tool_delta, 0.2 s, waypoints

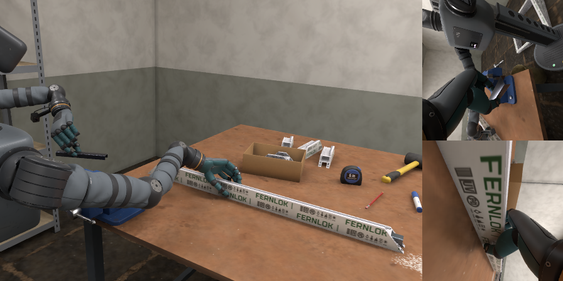R 83 504 1062, 65 65 -39, 52 0 86, 38, tips 15 20 124, 20 72 125, 4 73 125, -13 73 122, -27 72 110. L -408 383 1043, 59 80 -7, 3 6 100, 9, tips 17 -30 124, 17 -64 125, 6 -45 63, -10 -43 56, -22 -42 51. Camera 526, 1 30 95, 100 -4 0

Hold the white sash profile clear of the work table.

R500500500501499501486t504539486i500469490m501480495r501491498l500493500 L500501499499500499491t504470488i503528487m500500500r501501500l501501501
